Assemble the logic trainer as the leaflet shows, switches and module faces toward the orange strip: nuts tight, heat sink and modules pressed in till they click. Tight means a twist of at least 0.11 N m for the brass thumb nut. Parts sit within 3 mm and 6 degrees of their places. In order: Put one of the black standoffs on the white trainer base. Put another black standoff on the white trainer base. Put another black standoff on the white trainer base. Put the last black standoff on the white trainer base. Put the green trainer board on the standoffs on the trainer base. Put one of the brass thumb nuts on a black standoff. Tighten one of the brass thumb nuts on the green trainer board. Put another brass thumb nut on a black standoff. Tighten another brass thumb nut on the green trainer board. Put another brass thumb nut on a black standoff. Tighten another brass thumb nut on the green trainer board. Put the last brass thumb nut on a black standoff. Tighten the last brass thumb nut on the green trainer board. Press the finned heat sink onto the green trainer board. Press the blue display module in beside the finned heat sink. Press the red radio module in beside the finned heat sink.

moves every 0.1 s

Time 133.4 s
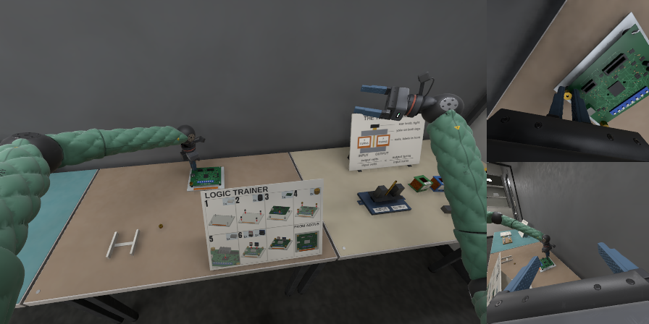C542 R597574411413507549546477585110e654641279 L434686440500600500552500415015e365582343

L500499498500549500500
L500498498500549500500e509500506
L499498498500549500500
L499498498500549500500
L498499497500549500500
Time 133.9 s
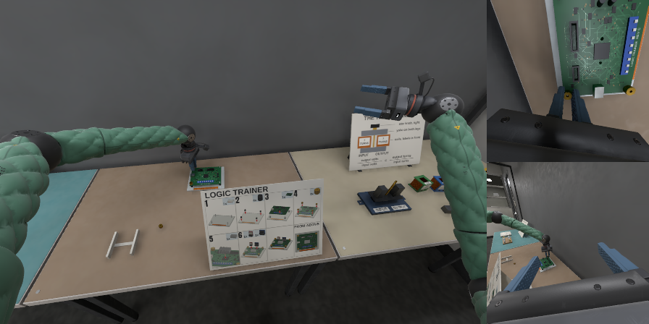C542 R597574410413507549546477585110e654641279 L434686439500600500469500405015e365581344

L499498497500548500500
L499498497500539500500
L499499498500528500500
L498499499500515500500
hold
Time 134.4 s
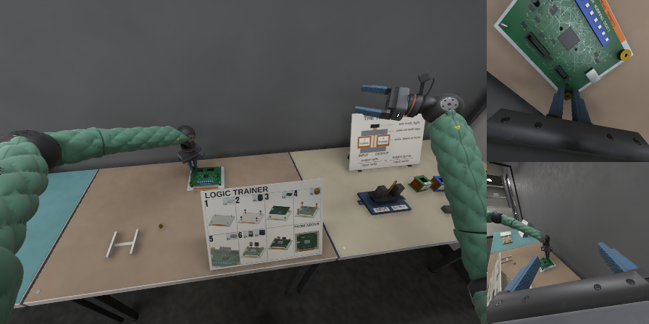C542 R597574410413507549546477585110e654641279 L434686439500600500426500433015e365581344

hold
hold
L499499499500506500500
L499499499500511500500
L499499499500509500500
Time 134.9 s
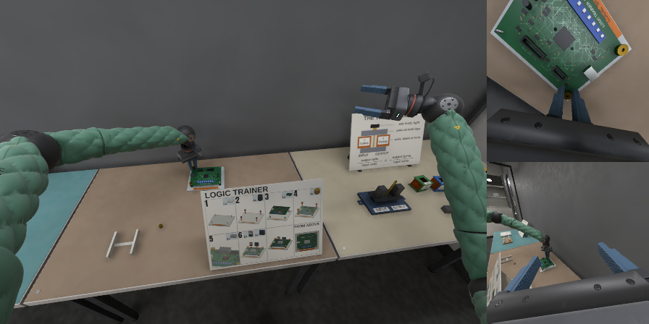C542 R597574411413507549546477585110e654641279 L434686439500600500420500440015e365581344

hold
hold
L499499498500500500510
L499499498500500500507
hold
hold
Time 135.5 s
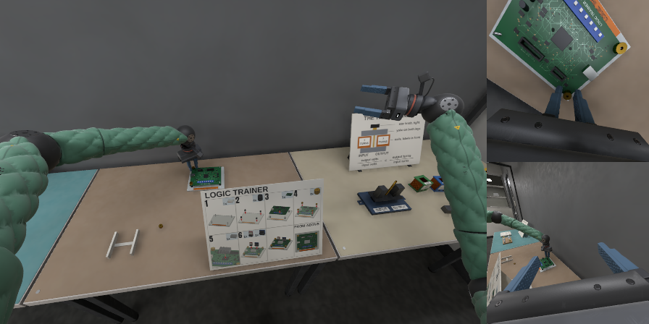C542 R597574411413507549546477585110e654641279 L434686439500600500419500441022e364581343

L499498499
hold
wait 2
L500491499
L499482498500498500500e503493503
L497470491500492500500e495486499
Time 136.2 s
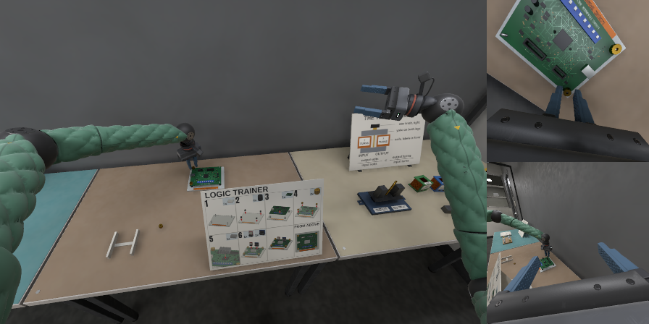C542 R597574410413507549546477585110e654641278 L434682438500600500421500439022e364579343

L494465481500486500500
L490474466500482500500
L488489453500480500516
L486502446500480499500
L486506446500480499500
